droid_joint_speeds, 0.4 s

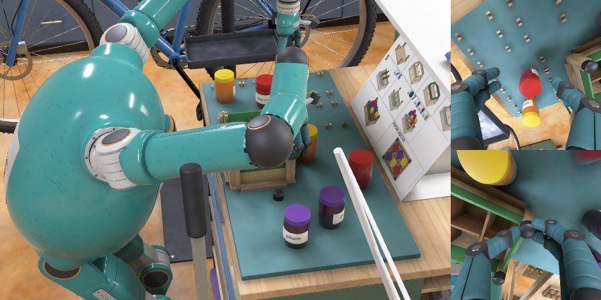R joints 128 61 -85 109 -70 86 -45, 448 -98 991, 0 0 -100, 50 -87 0, 14, tips 0 -16 144, 12 16 146, -12 15 146. L joints 130 74 -87 96 -67 95 -69, 506 223 1046, 0 0 -100, -50 -87 0, 77, tips 0 47 145, 12 -46 146, -12 -46 147. Torso joints 410. Base. Camera 177 -1278 1935, 8 78 -62, 99 -13 -4

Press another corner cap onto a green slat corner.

[0.00, 0.00, 0.00, -0.01, 0.00, 0.01, -0.01, 0.98, 0.000, -0.069, 0.035, 0.000, 0.055, 0.023, 0.000, 0.055, 0.023, 0.00, 0.00, 0.00, 0.00, 0.00, 0.00, 0.00, 0.39, 0.000, 0.000, 0.000, 0.000, 0.000, 0.000, 0.000, 0.000, 0.000, 0.001, 0.000, 0.000, 0.000]
